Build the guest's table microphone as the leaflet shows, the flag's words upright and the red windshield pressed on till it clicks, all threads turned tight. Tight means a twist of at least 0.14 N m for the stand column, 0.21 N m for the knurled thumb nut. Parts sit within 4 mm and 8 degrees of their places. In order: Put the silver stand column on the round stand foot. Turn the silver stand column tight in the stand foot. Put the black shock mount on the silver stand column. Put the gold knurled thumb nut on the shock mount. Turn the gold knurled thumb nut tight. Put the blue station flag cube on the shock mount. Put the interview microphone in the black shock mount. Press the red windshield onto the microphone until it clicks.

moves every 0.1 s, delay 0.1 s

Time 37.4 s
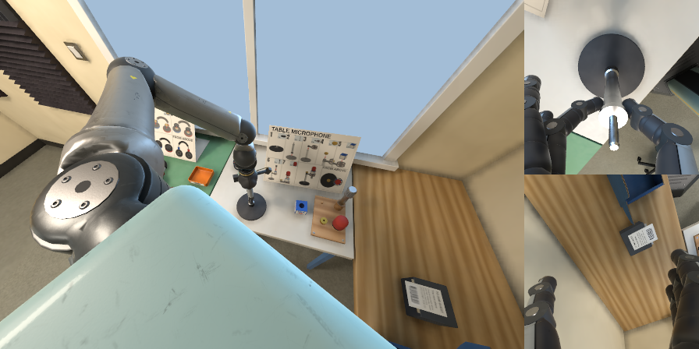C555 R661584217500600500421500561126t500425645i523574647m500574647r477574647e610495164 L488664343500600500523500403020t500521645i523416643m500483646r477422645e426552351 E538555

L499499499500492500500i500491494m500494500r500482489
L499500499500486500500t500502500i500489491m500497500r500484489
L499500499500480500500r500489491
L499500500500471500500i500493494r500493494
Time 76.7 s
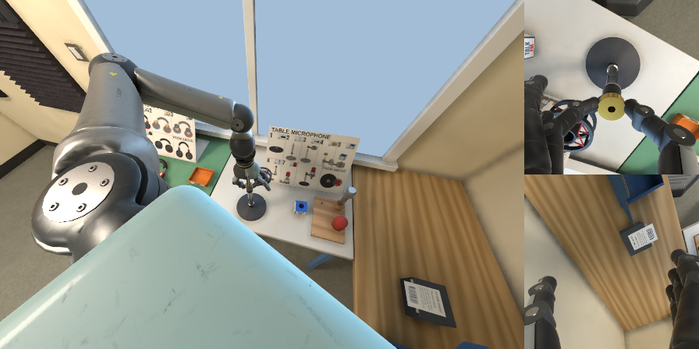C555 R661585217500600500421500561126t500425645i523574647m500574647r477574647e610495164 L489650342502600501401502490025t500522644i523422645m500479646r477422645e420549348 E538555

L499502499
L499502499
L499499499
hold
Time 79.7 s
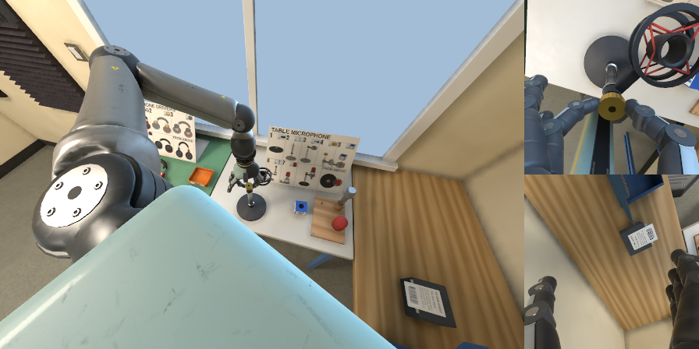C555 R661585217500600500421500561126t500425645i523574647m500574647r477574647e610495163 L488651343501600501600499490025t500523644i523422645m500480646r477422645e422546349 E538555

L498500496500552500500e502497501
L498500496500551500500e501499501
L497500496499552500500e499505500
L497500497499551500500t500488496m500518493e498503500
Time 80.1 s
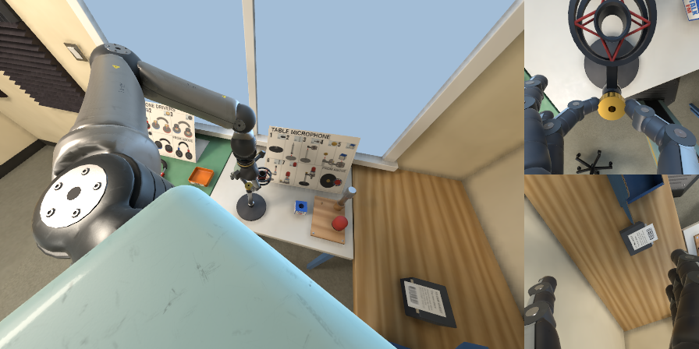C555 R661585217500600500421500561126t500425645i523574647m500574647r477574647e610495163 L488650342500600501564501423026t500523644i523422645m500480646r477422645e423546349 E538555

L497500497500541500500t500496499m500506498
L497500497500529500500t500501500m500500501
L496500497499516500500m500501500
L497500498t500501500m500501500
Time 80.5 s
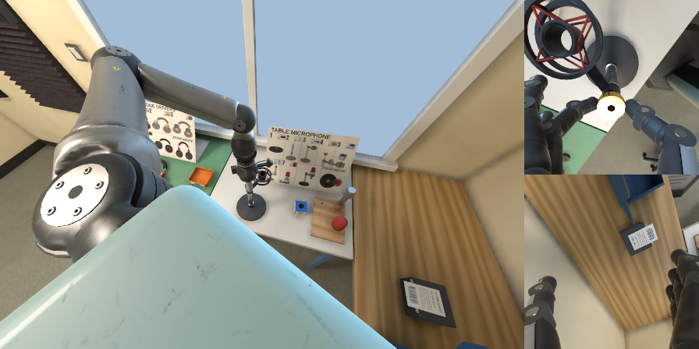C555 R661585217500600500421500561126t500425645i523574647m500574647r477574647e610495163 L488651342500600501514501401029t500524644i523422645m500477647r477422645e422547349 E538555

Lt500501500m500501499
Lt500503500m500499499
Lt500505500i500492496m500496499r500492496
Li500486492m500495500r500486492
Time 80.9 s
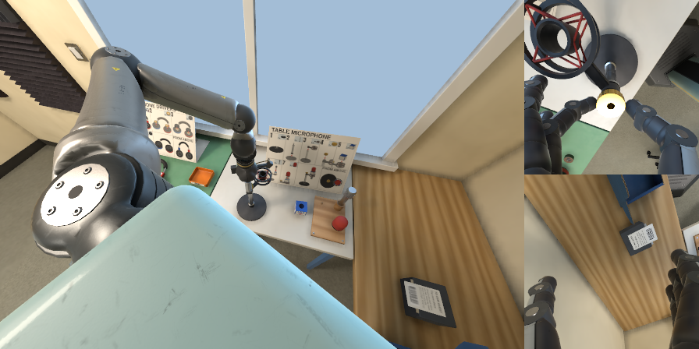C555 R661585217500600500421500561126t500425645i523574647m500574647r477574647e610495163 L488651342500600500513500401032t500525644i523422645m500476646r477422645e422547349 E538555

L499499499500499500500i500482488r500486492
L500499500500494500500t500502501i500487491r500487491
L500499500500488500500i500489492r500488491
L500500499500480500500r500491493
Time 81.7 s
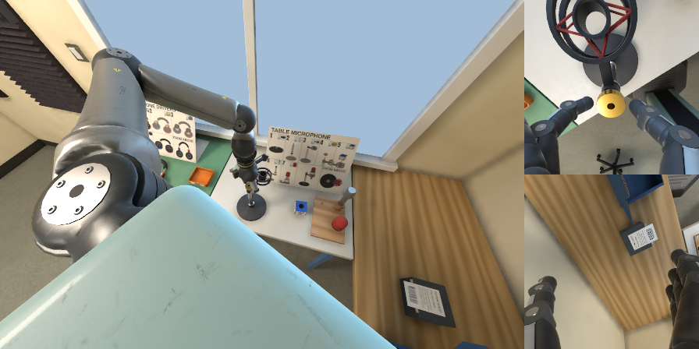C555 R661586217500600500421500561126t500425645i523574647m500574647r477574647e610496164 L488651342500600500564500423041t500530645i523398630m500471646r477398630e423548349 E538555

L499500499501445501500
Re500500502 L499500499500445500500e500501500
L499499500500445500500
L499499500500445501500
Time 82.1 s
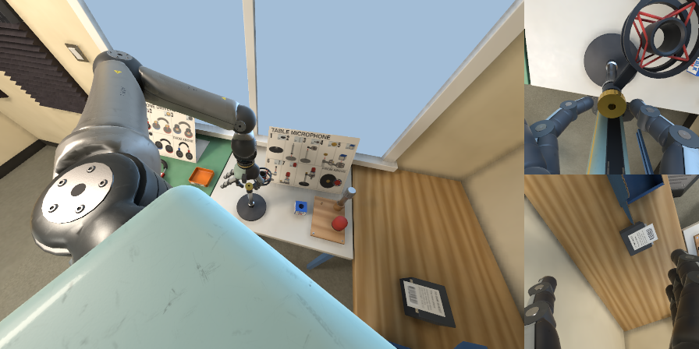C555 R661586217500600500421500561126t500425645i523574647m500574647r477574647e610495164 L488651342500600500600500496041t500530645i523398629m500471646r477398629e422548349 E538555

L499500499500445501500
Re500500502 L499500499500445501500e501501501
L499499500500444501500
L500499500500445500500
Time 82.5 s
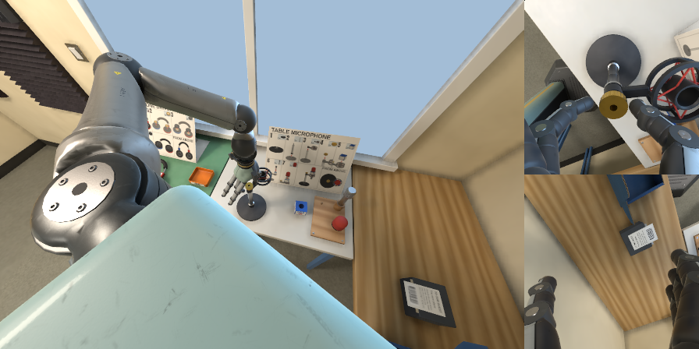C555 R661586217500600500421500561126t500425645i523574647m500574647r477574647e610495164 L488651342500600500570500572041t500530645i523398629m500471646r477398629e422549349 E538555

L499500499500445500500
Re501500502 L499499499500445501500e502500501
L499499499500446501500
L499499499500446501500
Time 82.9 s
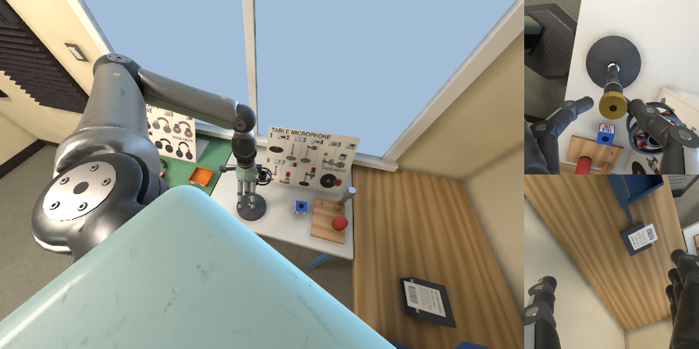C555 R661585217500600500421500561126t500425645i523574647m500574647r477574647e610495164 L489651342500600500494500600041t500530645i523398629m500471646r477398629e422550349 E538555

L499500499500445501500e502502501
L499500500500445501500
L499499500500444501500
L499499499500444500500e501500500
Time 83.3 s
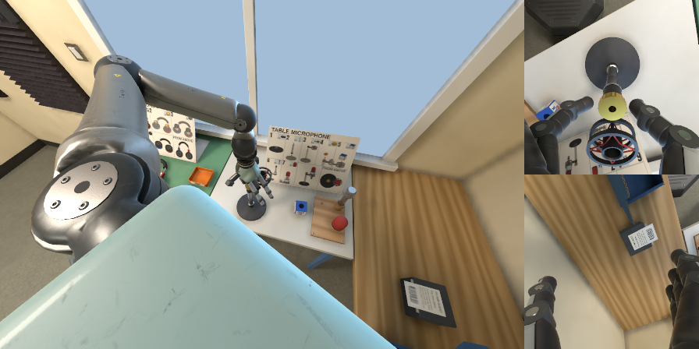C555 R661585217500600500421500561126t500425645i523574647m500574647r477574647e610495164 L488650342500600500422500563041t500530645i523398629m500471646r477398629e421550349 E538555

L499500499501447500500t500497500m500501501
L499500500500457501500t500494500m500505501
L499499499500470500500m500508500
L499499499500485500500t500494500m500506500
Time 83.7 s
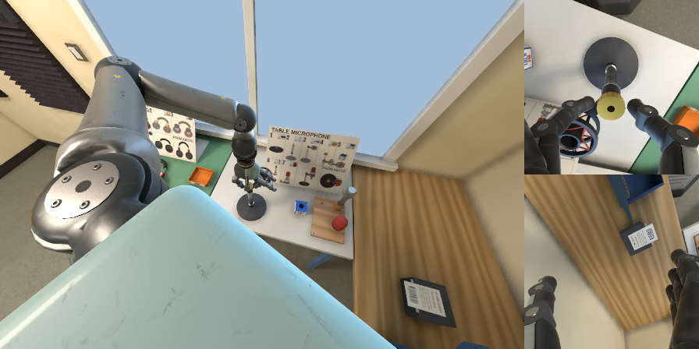C555 R661585217500600500421500561126t500425645i523574647m500574647r477574647e610495164 L489651342500600500400500497035t500527645i523398629m500474647r477398629e421551349 E538555

Lt500494500m500506500
Lt500498499m500504499
Lt500493497i500504503m500513495r500504503
L499500500500502500500t500487495i500506505m500521491r500506505
L499500500500512500500t500485494i500506505m500523490r500506505
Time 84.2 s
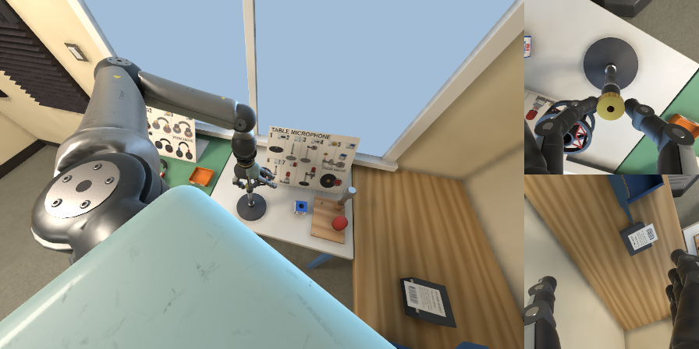C555 R661585217500600500421500561126t500425645i523574647m500574647r477574647e610495164 L488651342500600500401500489028t500523645i523399630m500478647r477399630e421551349 E538555

L499499500500524500500t500484495i500506505m500524491r500506505
L499499500500537499500i500506505m500524491r500506505
L499499499500547499500t500484494i500507505r500507505e501496501
L499499499500550499500t500483494i500507504m500525490r500507504
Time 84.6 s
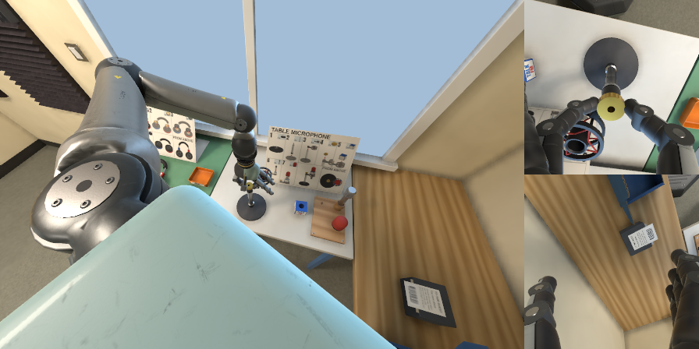C555 R661585217500600500421500561126t500425645i523574647m500574647r477574647e610495164 L488651342500600500403500524025t500522645i523406636m500479646r477406636e421552349 E538555

L500499499500552499500i500505503r500506504
L500499499500552499500i500506503r500506504
L500499499500552499500i500507504r500507504e503495502
L500499499500551499500r500503502
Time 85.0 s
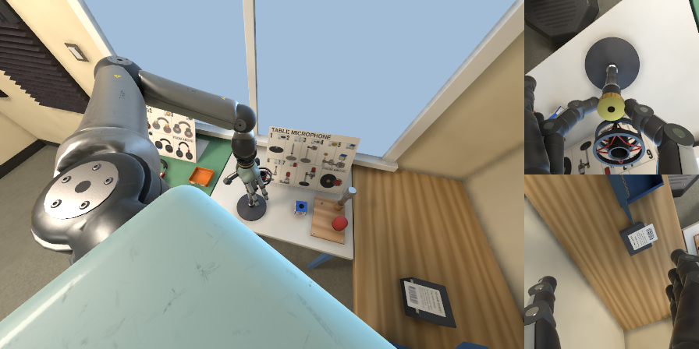C555 R661585217500600500421500561126t500425645i523574647m500574647r477574647e610495164 L488651342500600500447500585025t500522645i523413641m500479646r477413641e421551349 E538555

L500499498500551499500i500505502
L500499498500552499500r500501500
L500499498500551499500i500502501r500499499
L500499498500552499500i500502501r500500499e504497502
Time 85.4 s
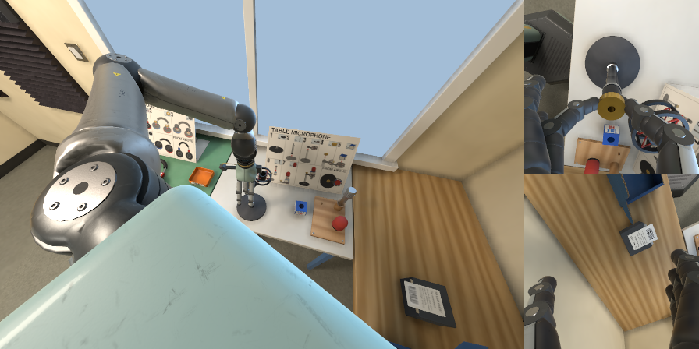C555 R661585217500600500421500561126t500425645i523574647m500574647r477574647e610495164 L488651342500600500522500598025t500522645i523421644m500479646r477417643e422550349 E538555

L500499497500551500500r500502501
L500499497500552500500
L499499497500551499500r500504502
L499499497499552499500e503498501
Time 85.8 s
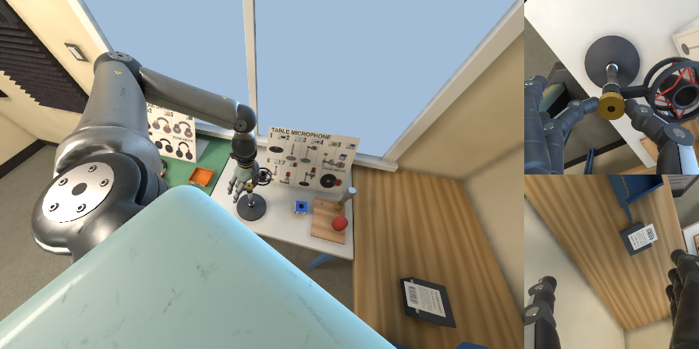C555 R661585217500600500421500561126t500425645i523574647m500574647r477574647e610495163 L489651342500600500584500554025t500522645i523422645m500479646r477418644e422549349 E538555

L499499497500552499500
L499500497500552499500
L499499497500551500500e505497502
L498499497500552500500
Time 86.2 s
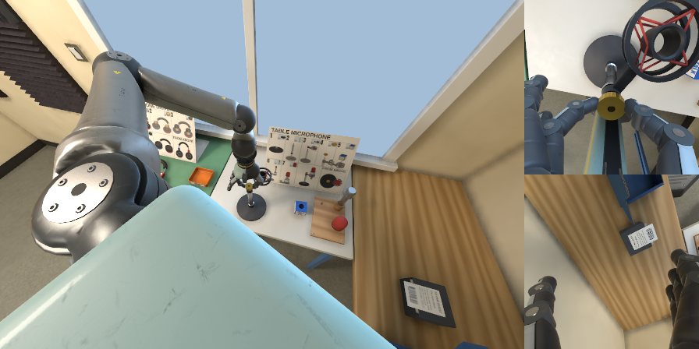C555 R661586217500600500421500561126t500425645i523574647m500574647r477574647e610495163 L489651342501600500598500478025t500522645i523422645m500479646r477421645e422549349 E538555

L498500497499552500500
L498500497499551500500e501498501
L498499497500549499500t500488496m500518494r500501500
L497499497500540499500t500497499m500506499
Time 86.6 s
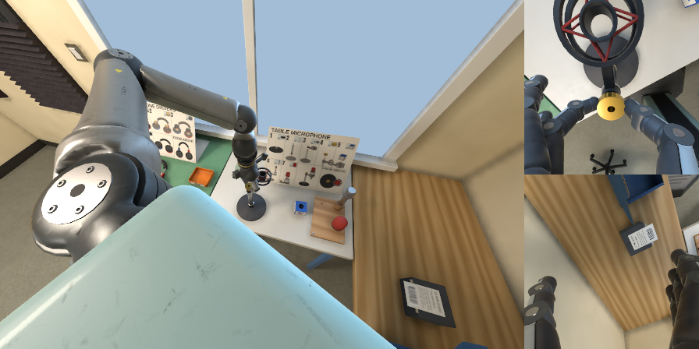C555 R661586217500600500421500561126t500425645i523574647m500574647r477574647e610495163 L489651342500600500554500416025t500522645i523422645m500479646r477421645e423547349 E538555

L497500498500528500500t500501500m500501500r500499500
L498500498500514500500m500500499r500499500e503497501
L498500498499505500500t500501500m500500499
L499499499t500501500m500500499
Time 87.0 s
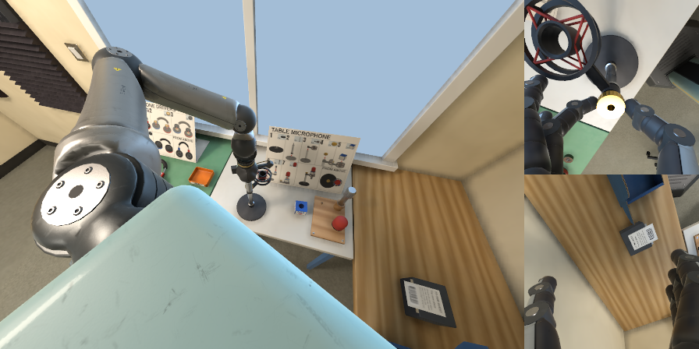C555 R661585217500600500421500561126t500425645i523574647m500574647r477574647e610495164 L489651342500600501513501401029t500523645i523422645m500477647r477421645e423546350 E538555

Lt500504500m500498500
L499500499500498500500t500506500i500491495m500495500r500491495
L499499499500493500500i500486492m500494500r500486492
L499498499500488500500t500504500i500486492m500497500r500483489
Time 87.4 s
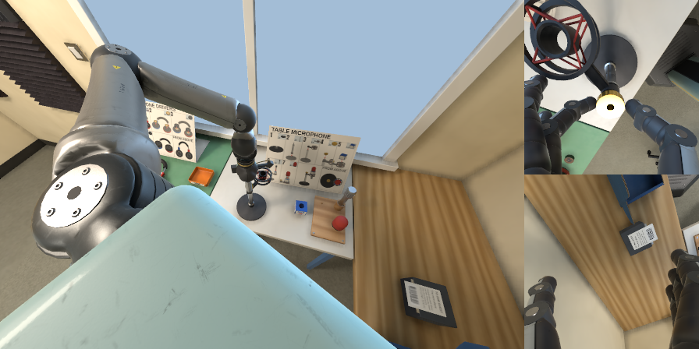C555 R661585217500600500421500561126t500425645i523574647m500574647r477574647e610495164 L488650342500600500513500401034t500526645i523421644m500474647r477419644e423546350 E538555

L499499500500481501500i500487492r500487491
L499500500501472501500i500490493r500490492
L500499500501461500500i500491493
L499499499500451500500r500496497e501499500
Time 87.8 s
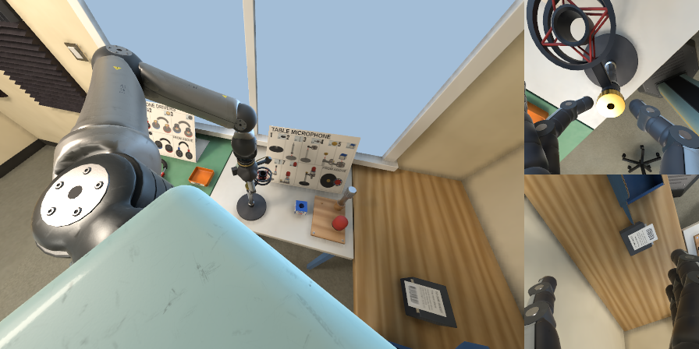C555 R661585217500600500421500561126t500425645i523574647m500574647r477574647e610495164 L488650342500600500541500409041t500530645i523404634m500471647r477402633e423546350 E538555

L498500499500446501500
L499500499500446501500i500498498r500499499
L499500499500446500500
L499499500501445500500
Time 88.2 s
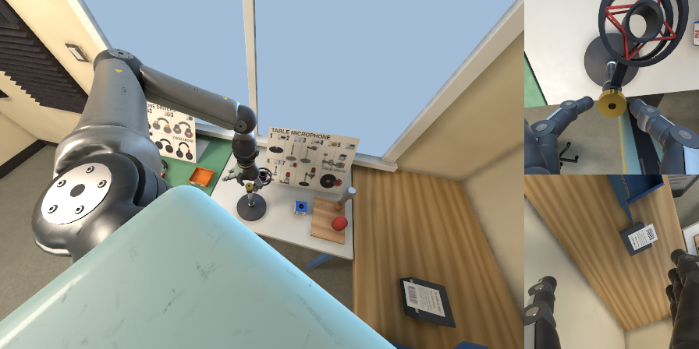C555 R661586217500600500421500561126t500425645i523574647m500574647r477574647e610495164 L488651342500600500593500464041t500530645i523398630m500471647r477398630e423548350 E538555

Re500500502 L499499500501446501500e502500501
L499499499500445501500
L500499499500446500500
L500500499500445501500
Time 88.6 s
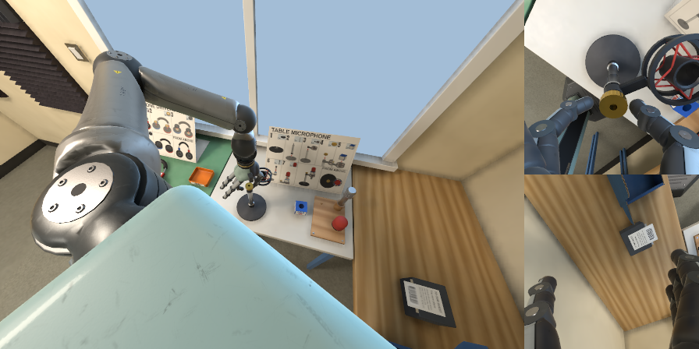C555 R661586217500600500421500561126t500425645i523574647m500574647r477574647e610495164 L488651342500600500590500545041t500530645i523397629m500471647r477398629e422549349 E538555

L499500500500446501500e503501502
L499499500500445501500
L499499499500445500500
L499500499500446500500e501500501
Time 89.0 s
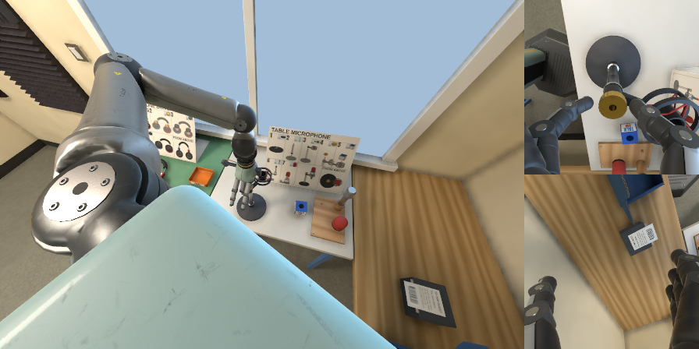C555 R661585217500600500421500561126t500425645i523574647m500574647r477574647e610495164 L488651342500600500527500596041t500530645i523397629m500471647r477398629e422550349 E538555

L499500500500446501500
L499499500500446501500
L499499499500445501500
L499499499501446501500
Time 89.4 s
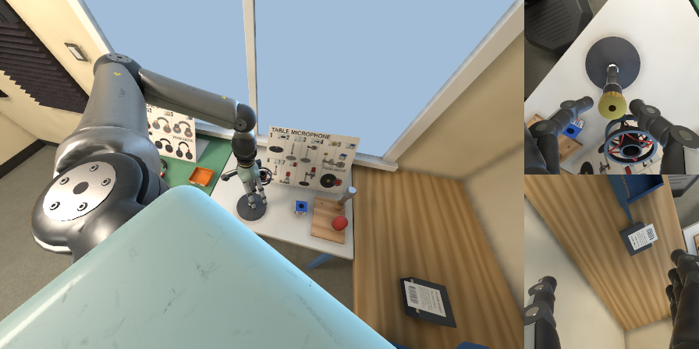C555 R661585217500600500421500561126t500425645i523574647m500574647r477574647e610495164 L488651342500600500447500585041t500530645i523397629m500471647r477398629e421550349 E538555

L499499499501445501500e501501501
L499500499500448500500t500498500m500502500
L499500500500458500500t500494500m500506500
L499500500500471500500t500491500m500509500
